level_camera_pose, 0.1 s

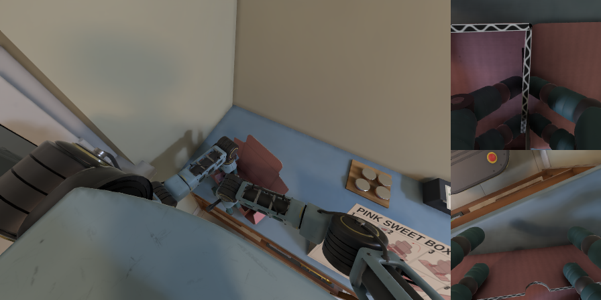R -1 720 200, -8 99 11, -61 -14 78, 70, tips 19 -43 129, 19 43 129, -19 43 128, -19 -43 129. L 6 755 341, 0 100 -1, -61 1 80, 0, tips 18 6 130, 19 -8 130, -19 -5 126, -19 9 128. Base. Head 30 58. Camera 777, 0 85 53, 100 0 0
R500680300492599511439486578070t500500500i500500500m500500500r500500500 L502689335500600499439501580000t500500500i500500500m500500500r500500500 B500500500 E500500

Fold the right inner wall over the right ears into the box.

R500680300492599511440486578066t500504495i500492492m500494492r500507492 L501689335501600500439501579000t499494497i500511495m500509496r500489495
